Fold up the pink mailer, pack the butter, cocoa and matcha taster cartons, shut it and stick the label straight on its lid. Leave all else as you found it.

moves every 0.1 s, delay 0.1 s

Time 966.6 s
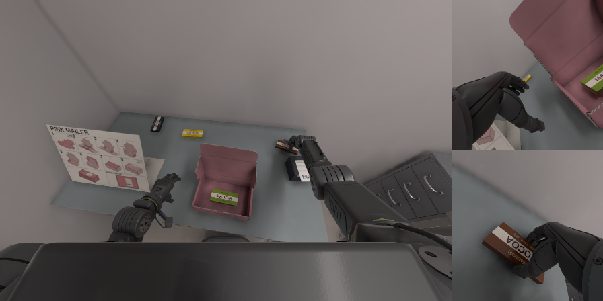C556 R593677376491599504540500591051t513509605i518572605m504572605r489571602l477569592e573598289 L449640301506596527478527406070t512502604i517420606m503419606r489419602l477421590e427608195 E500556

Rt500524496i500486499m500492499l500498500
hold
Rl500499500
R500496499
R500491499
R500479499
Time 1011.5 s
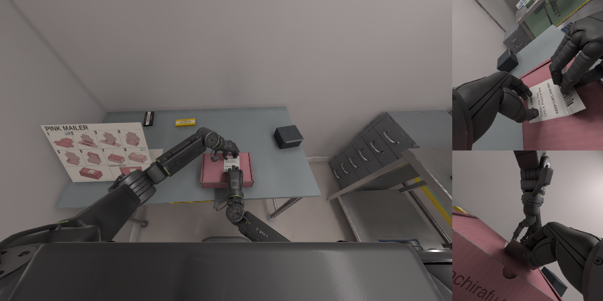C556 R506655327500565576501424565000t513535603i518544605m503545604r490543601l477542592e562623233 L505656345500600500404500471026t513480605i518442605m504441605r489441602l477439592e433603287 E500556

L500508499
L500506499
hold
hold
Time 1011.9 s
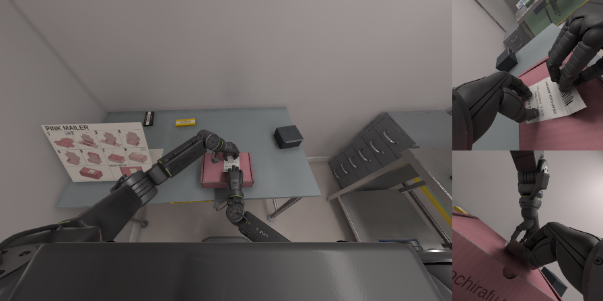C556 R506655328500565576501424565000t513535603i518544605m503544604r490543601l477542592e562623234 L506658346500600500404501471025t512480605i518442605m504442605r489441602l477439592e433604287 E500556

hold
Rt500504499i500496499m500499500 Lm500498501
R500498500t501500500i500499500m500499500
Rt500499500i500501500m500501500r500501500l500501500 Li500498501
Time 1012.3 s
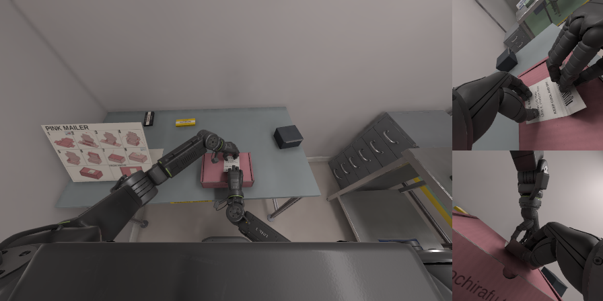C556 R506655328500565576501424565000t513535604i518544605m503545604r490543601l477542592e562623234 L506658346501600500404501471025t512480605i518442605m504442605r489441602l477439592e434604287 E500556

R500497499t500498500i500502500m500502500r500502500l500502500
R500497499t500498500i500503500m500503500r500503500l500503500 Lt500500499m500497501
R500496498t500497500i500503500m500503500r500504500l500504500
R501495495t500490500i500510500m500509500r500508500l500513500
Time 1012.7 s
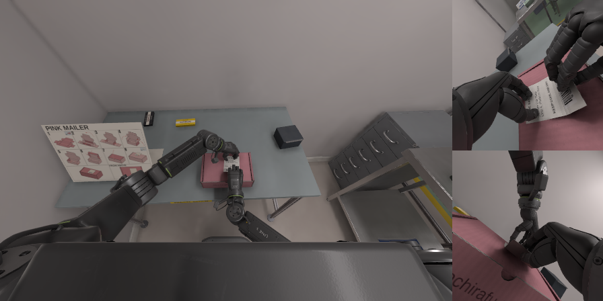C556 R506654328500565576501424565002t512532604i518546605m503547604r490545601l477545591e562623234 L506658346501600500404501471026t512480604i518442605m504442605r489441602l477439592e434604287 E500556

R501494492t500481500i500515500m500515501r500516501l499518500 Lm499497501
R501493487t500479500i500515500m500514501r500514501l499513501
R500492482t500489500r500511500l500510500 Lt500500501
R501492477t500498500 Li500497501
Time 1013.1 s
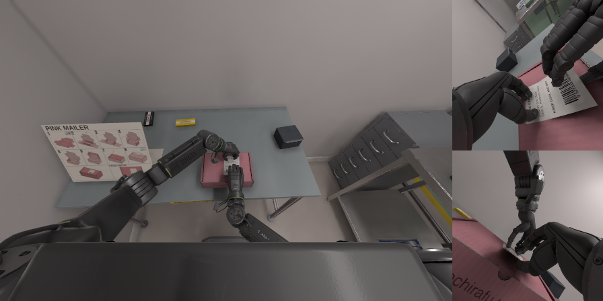C556 R506652325500565576501424565036t512514604i518561605m503562605r490560602l476562592e563623231 L506658346501600500404501471026t512480604i517442605m503441605r489441602l477439592e434604287 E500556

R501491472t500503500
R503488464499500500500
R507485458498499500500 L500503499i501497500m500498501
R518484459495497499500 L500500499
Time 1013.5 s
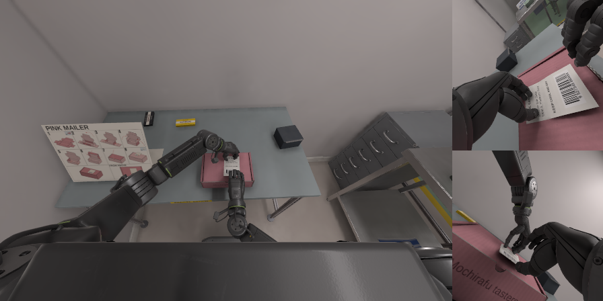C556 R507649313500566575501425566036t512515604i518564605m503563605r490564602l477566592e567621222 L506658346501600500404501471026t513480605i518442605m503441605r489441602l477439592e434604288 E500556

R530483464492494499500 L500496497
R540483471489492499500 L500490489
R545482475487490499500 L500486480i500501500m501499501
R543483479488490499500 L501490474i499502500m501501500
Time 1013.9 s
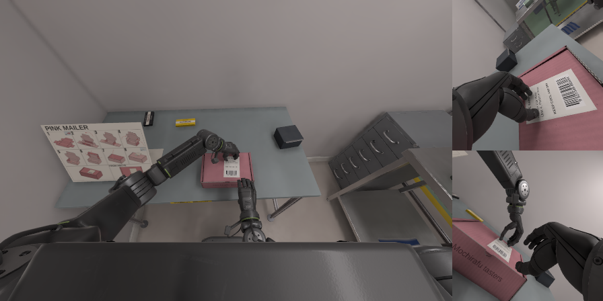C556 R516644303496573568495431573036t512515604i518564605m503563605r490564602l477566592e578616214 L506656344500600500404500471028t513480605i518439605m503439606r489441602l477439592e433604287 E500556

R538485483489491499500e555465501 L500499473m500502499
R531488487491493499500 L500508480
R525491490492495498500 L499512489
R516494494 L499512496
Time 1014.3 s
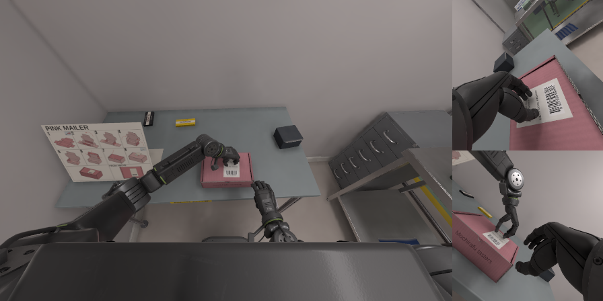C556 R528640297490581558487441580036t512515604i518564605m503563605r490564602l477566592e597604213 L506656337500600500404500471027t513480605i517441605m503441605r489441602l477439592e428606283 E500556

R507497496497498499500 L500509498
hold
L499503498
L499500499
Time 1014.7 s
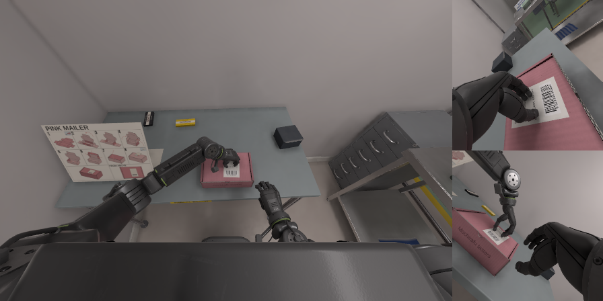C556 R531639296489583554484445582036t512515604i518564605m503563605r490564602l477566592e602599214 L506658336500600500404500471026t512480605i517442605m503442605r489441602l477439592e428607282 E500556

L499495497
L499489490i501500500
L500485481
L500490474
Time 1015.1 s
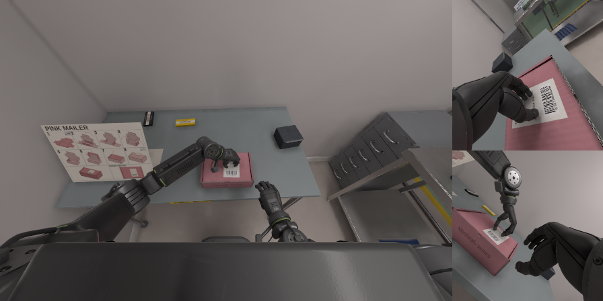C556 R531639295489583554484445582036t512515604i518564605m503563605r490564602l477566592e602599213 L506655334500600500404500471026t512480605i518442605m503441605r489441602l477439592e426607281 E500556

L500499472
L500507479
L500512489
L500512496
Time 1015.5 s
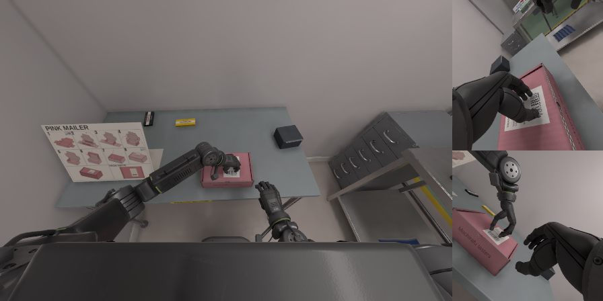C556 R531639296489583554484445582036t512515604i518564605m503563605r490564602l477566592e603599214 L506656327500600500404500471026t512480605i518442605m503441605r489441602l477439592e424608278 E500556

L500509499
L499505499
hold
L499500499i499499500
